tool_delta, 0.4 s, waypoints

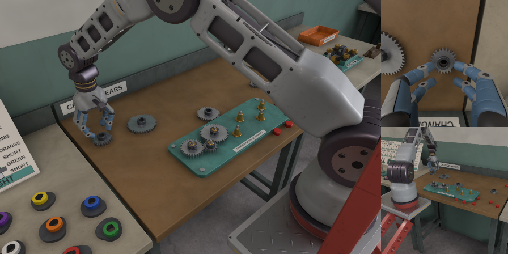R -301 565 706, -1 100 0, -73 -1 -68, 37, tips 19 -27 146, 18 26 147, -18 26 147, -18 -26 146. Base. Camera 608, 0 62 78, 100 0 0

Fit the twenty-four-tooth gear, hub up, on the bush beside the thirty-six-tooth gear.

R500498517500500500499t500500500i500500500m500500500r500500500 B500500500
